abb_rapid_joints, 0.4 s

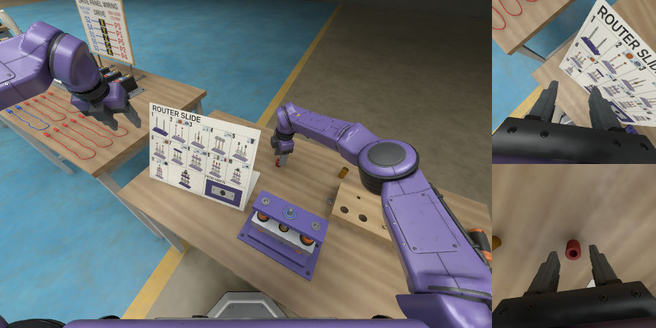R joints 94 11 59 46 90 86 83, 653 -143 51, 0 0 -100, -98 -20 0, 48. L joints 148 57 46 101 77 94 16, 545 331 315, 34 6 -94, 18 -98 0, 51. Torso joints 685. Base. Head 0 50. Camera 127 0 637, 64 0 -77, 0 -100 0
T_ROB_R: MoveAbsJ [94.4,11.1,59.4,45.6,89.6,86.3,82.6], vmax, fine, tool0;
T_ROB_R: g_MoveTo 48.2;
T_ROB_L: MoveAbsJ [147.8,56.8,46.2,100.7,76.7,93.9,15.9], vmax, fine, tool0;
T_ROB_L: g_MoveTo 50.6;
Set_torso [685.3];
Set_base [0.0,0.0,0.0];
Set_head [-0.1,50.0];

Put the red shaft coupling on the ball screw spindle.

T_ROB_R: MoveAbsJ [91.0,9.6,59.5,42.0,89.6,84.4,82.1], vmax, fine, tool0;
